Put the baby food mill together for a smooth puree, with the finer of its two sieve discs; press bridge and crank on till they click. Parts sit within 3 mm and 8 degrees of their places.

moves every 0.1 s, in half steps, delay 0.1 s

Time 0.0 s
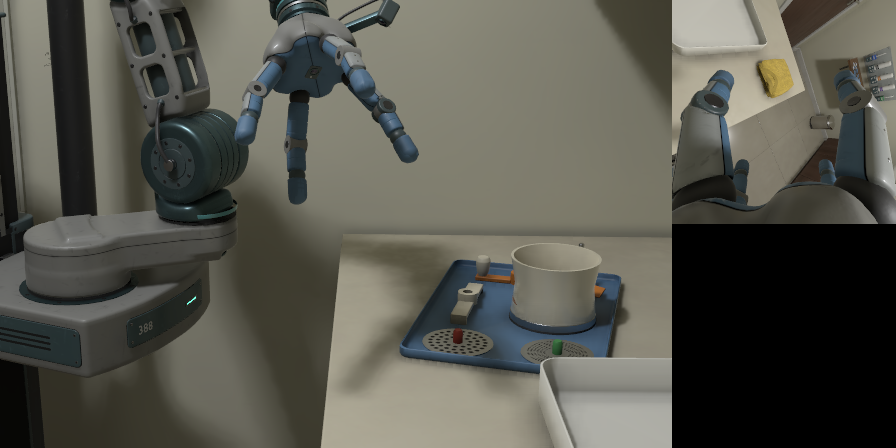C517 R497561538517565426409481463160t500407658i593500658m500593658r407500658e432521628

hold
Re505498509
Re509494520
Re513492527
Re515492526
Re513494522
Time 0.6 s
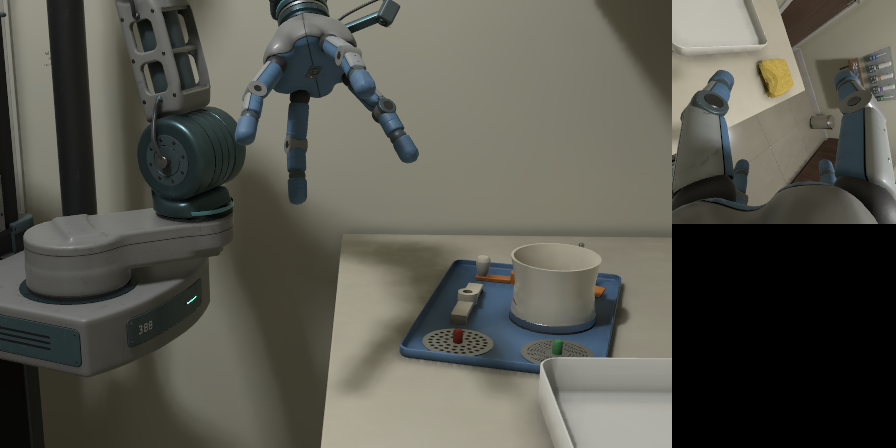C517 R497561538517565426409481463160t500407658i593500658m500593658r407500658e434520631

Re511492519
hold
Re508494514
hold
hold
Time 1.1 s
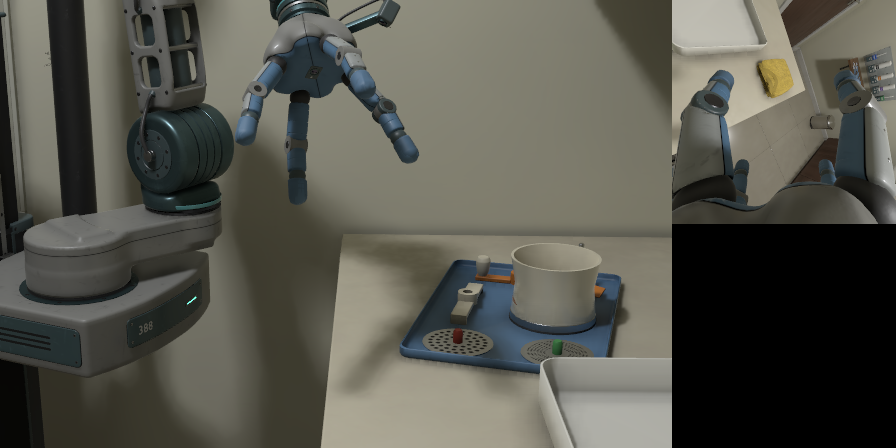C517 R497561538517565426409481463160t500407658i593500658m500593658r407500658e437518635

R501500502t500501500i499500500m500499500r501500500e502496508
R504510511505496497500t500512500i488500500m500488500r512500500
R504518530510490494500
R510526541515486489500t500511499i489500499m500489499r511500499
R516536551518482487500t500511499i490500499m500490499r510500499
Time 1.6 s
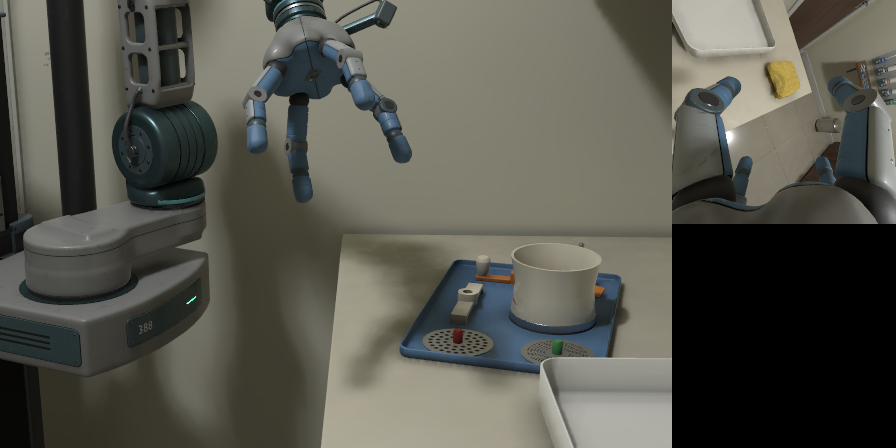C517 R498563542522568430410485458146t500418658i583500658m500583658r417500658e436518638

R517542562521478485500t500511500i489500500m500489500r511500500
R519546565524476486500t500513500i488500500m500488500r512500500
R519548568526474485500t500513500i488500500m500488500r512500500e484502528
R520548570525474483500t500512500i488500500m500488500r512500500
R518546571525476483500t500512500i488500500m500488500r512500500
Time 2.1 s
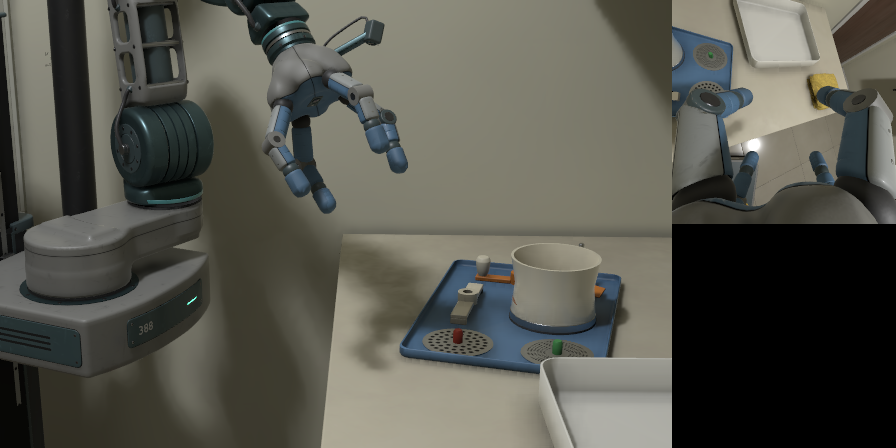C517 R503575559544575451420507440112t500436657i567500658m500567658r433500658e429519646

R521548569526476485500t500512500i488500500m500488500r512500500
R521548569526474485500t500512500i488500500m500488500r512500500
R519548568525474483500t500512500i488500500m500488500r512500500
R520548567525474483500t500512500i488500500m500488500r512500500
R521548564526476485500t500512500i488500500m500488500r512500500
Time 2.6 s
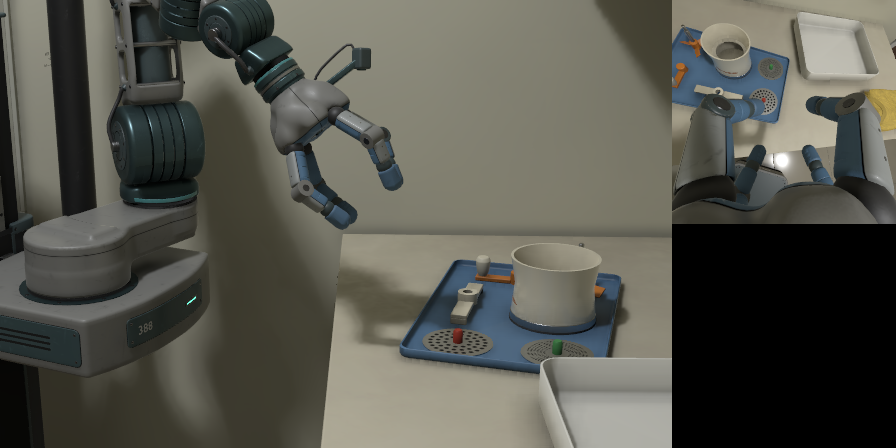C517 R509587579562575479438532429076t500455657i550500658m500550658r450500658e430519648

R519542556522478487500t500512500i488500500m500488500r512500500
R515534547518482487500t500512500i487500500m500487500r513500500
R511526535513486490500t500512500i487500500m500487500r513500500
R507518524510490494500t500508500i487500500m500487500r513500500
R503510512t500505500i489500500m500489500r511500500
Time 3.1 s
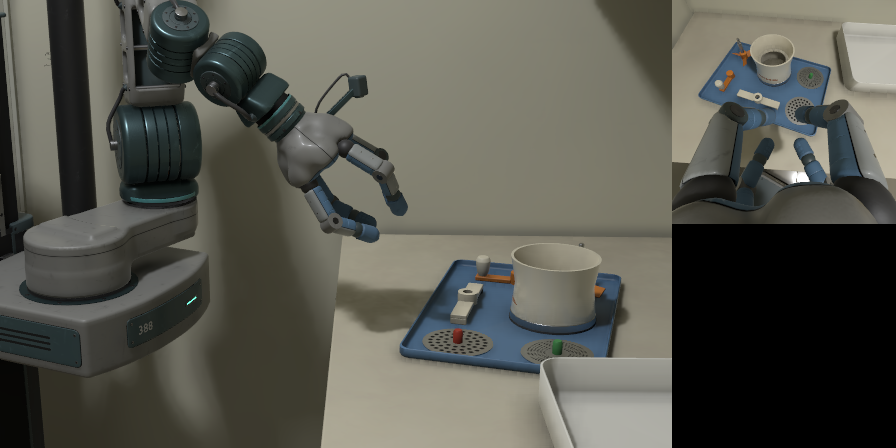C517 R513596592571570502454549426039t500473658i531500658m500531658r469500658e434518640

Rt500503500i494500500m500494500r506500500
R500500500t500504499i494500498m500494498r506500498
Rt500514494i482500491m500482491r519500491
Rt500501500i499500500m500499500r501500500
R510502497500500504500
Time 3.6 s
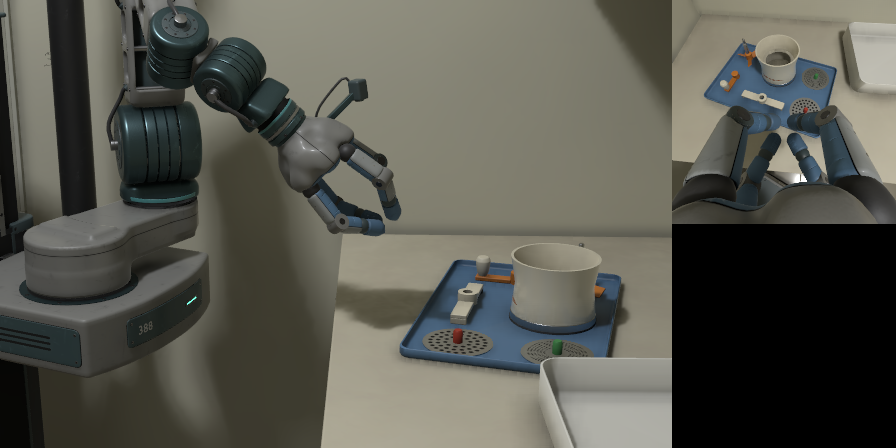C517 R513597593572569504455551427012t500484655i515500654m500515654r485500654e435518639

R524508490499502510500t500493503
R545514481500502516500
R561516474500502523500
R573518467501504530500
R583522463498504533500
